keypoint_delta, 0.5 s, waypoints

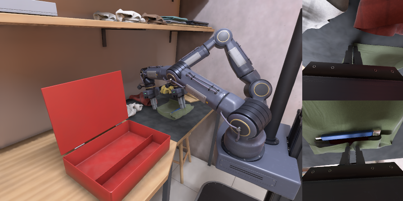R 209 431 973, 26 94 -22, 65 0 76, 14. L 35 451 995, 24 95 -19, 63 -1 77, 3. Base. Camera 471, 1 38 93, 100 -2 0

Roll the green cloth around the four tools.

R500500499504501506495501495 L500500500503500503497500496 B500500500
